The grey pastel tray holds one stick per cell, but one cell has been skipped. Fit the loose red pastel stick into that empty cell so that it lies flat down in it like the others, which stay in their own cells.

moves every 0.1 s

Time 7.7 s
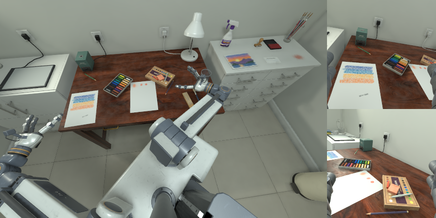C561 R533643387418507556554482582126t500425646i512574647m488574647e566633336 L362634313502517599599483501126t500575645i512426647m488426647e384621244

R500499499 L500499499
hold
R500499500
L500499500
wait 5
R499499500t500501500i500499500m500499500
R495502504498500497500t500509500i500491500m500491500
R490506509497501494500t500512500i500488500m500488500
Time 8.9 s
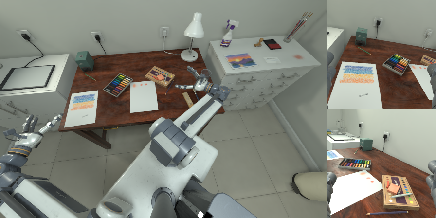C561 R532644388418509556554482582126t500428646i512570647m488570647e566633336 L362634313502517599599483501126t500575645i512426647m488426647e384621244

R487509514495501492500t500511499i500489499m500489499
R485511517494502491500t500508499i500490499m500490499
R484512519494502490500t500506500i500489500m500489500
R483512519494502490500t500506500i500488500m500488500
R483512519494501490500t500506500i500488499m500488499
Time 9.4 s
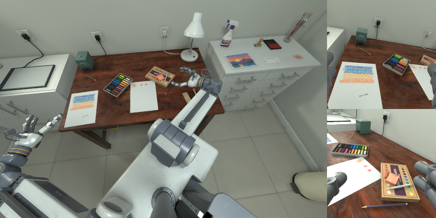C561 R525650397422527556553481583092t500443646i512552647m488552647e557629343 L362634313502517599599483501126t500575645i512426647m488426647e384621244

R482512518494501490500t500507500i500488494m500488494
R481511517494502490500t500508500i500487489m500487489
R480511516494502490500t500509500i500487486m500487486
R479512514494502490500t500509496i500489490m500489490
R479512514494502490500t500509492i500490495m500490495
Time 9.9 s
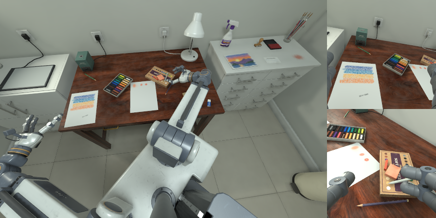C561 R515658406430547554552481583059t500455645i512531632m488531632e546626351 L362634313502517599599483501126t500575645i512426647m488426647e384621244

R479512514494502490500t500509488i500491498m500491498
R480513515494502490500t500512487i500492499m500492499
R481514515494501490500t500510492
R482514516495501490500t500508496i500495500m500495500
R482514517495502490500t500506499i500496500m500496500
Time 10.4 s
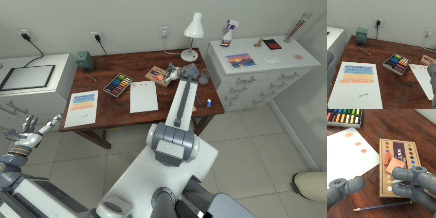C561 R505666415441564550551481584032t500471630i512520630m488520630e533624360 L362634313502517599599483501126t500575645i512426647m488426647e384621244

R482514517494502490500t500505500
R482515516494502490500t500507500
R483515516494502490500
R483516516494501490500t500505500
R483516517494501490500t500502499i500498499m500498499
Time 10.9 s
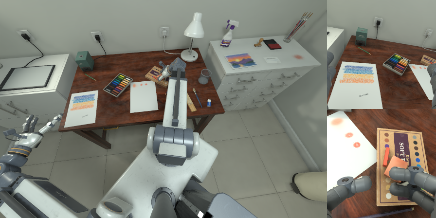C561 R496675424456578544550481584021t500480630i512517630m488517630e520624372 L362634313502517599599483501126t500575645i512426647m488426647e384621244

R484517516494502490500t500502500i500500501m500500501
R485517515494502490500t500502499i500498499m500498499
R485518515495501491500t500501500i500501500m500501500
R486518514496501493500
R489516512
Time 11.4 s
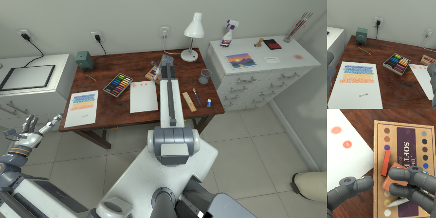C561 R488685432470588537549481585018t500482629i512517630m488517630e507628385 L362634313502517599599483501126t500575645i512426647m488426647e384621244

R492512508499500499500
R496506504
hold
hold
hold
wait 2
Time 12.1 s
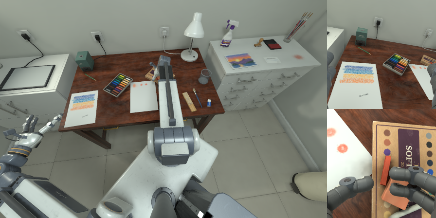C561 R486688434471589536549482585019t500482629i512518630m488518630e504630388 L362634313502517599599483501126t500575645i512426647m488426647e384621244

R501498499
R501497499
hold
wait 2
R498500503t500501500
R495501508t500502499i500498499m500498499
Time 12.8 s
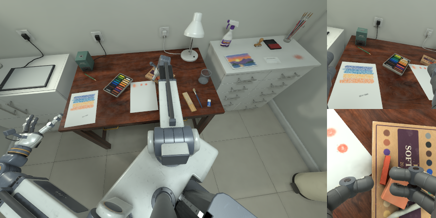C561 R486688435471589536549482585019t500482629i512518630m488518630e504630388 L362634313502517599599483501126t500575645i512426647m488426647e384621244

R493503511t500501500i500499500m500499500
R492504513500501499500t500502500i500498500m500498500
R492506514t500502500i500499500m500499500
R492508514t500501501i500499501m500499501
R494511510t500501500i500499500m500499500
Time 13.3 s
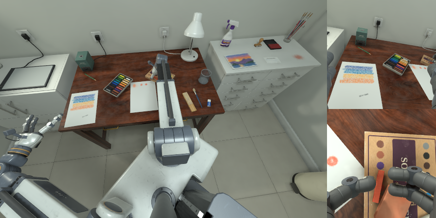C561 R482691442472589536550481585015t500484629i512516630m488516630e500633395 L362634313502517599599483501126t500575645i512426647m488426647e384621244

R496512507t500499500i500501500m500501500
R498512503i500499500m500499500
R499510501
R500508500
R500506499
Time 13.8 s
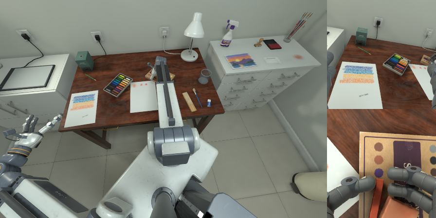C561 R480697444472589536550481585015t500484629i512515630m488515630e499638397 L362634313502517599599483501126t500575645i512426647m488426647e384621244

R500503499
hold
hold
Rt500505500i500495500m500495500
hold
R500499499i500495500m500495500
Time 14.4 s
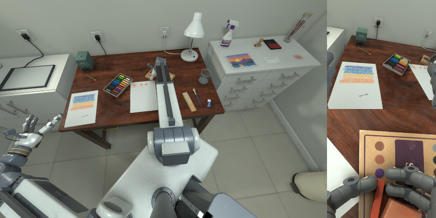C561 R480699444472589536550481585008t500487629i512512631m488512631e499639397 L362634313502517599599483501126t500575645i512426647m488426647e384621244

Rt500503500i500495500m500495500
Rt500503500i500495500m500495500
Rt500498500i500495500m500501500
R500500500t500501499i500500499m500499499
Rt500502498i500501499m500498498
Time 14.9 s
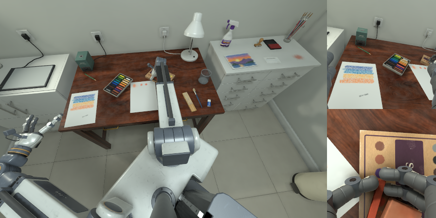C561 R480699444472589536550481585003t500488629i512505630m488510630e499639397 L362634313502517599599483501126t500575645i512426647m488426647e384621244

Rm500498499
R501500499t500503499i500499500m500497500
Ri500499500
hold
Rm500497499
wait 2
R500495500
R500488499
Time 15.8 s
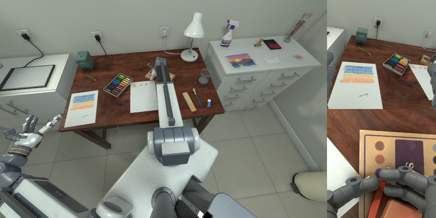C561 R480698444472589536550481585002t500489629i512506630m488510631e499639397 L362635314502517599599483501126t500575645i512426647m488426647e384621244

R497480499t500502499
R493476497500499501500m500497499
R484475494500497502500
R475477491501496503500
R465481488501495503500
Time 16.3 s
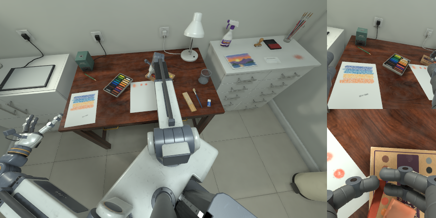C561 R474688442469588535547482586002t500489629i512506630m488510631e496630395 L362634313502517599599483501126t500575645i512426647m488426647e384621244

R457485486501494504500
R452490484501493504500
R451493483501492504500
R450496483500492505500
R450498484500493505500
